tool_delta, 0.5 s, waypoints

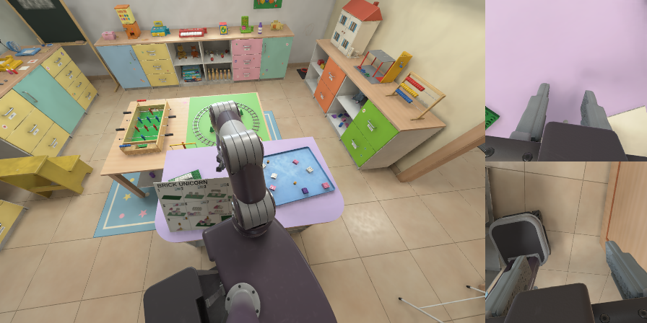R 528 641 -302, 0 100 0, 42 0 -91, 94. L -90 816 497, 0 100 -1, 87 0 -49, 41. Base. Head 65 56. Camera 1673, 0 83 56, 100 0 0

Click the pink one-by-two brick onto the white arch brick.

R500500500500500500500 L573646506500499450500 B500500500
